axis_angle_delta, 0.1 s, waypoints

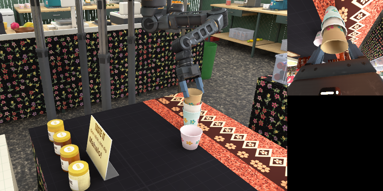R 625 -522 181, 36 -35 -87, 70 72 0, 75. Camera 697 -1639 658, -24 88 -41, 96 27 1

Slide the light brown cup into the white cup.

position: 0.1 0.0 -1.4; rotation: -0.58 -0.44 0.68 0.1; gripper: 7.4
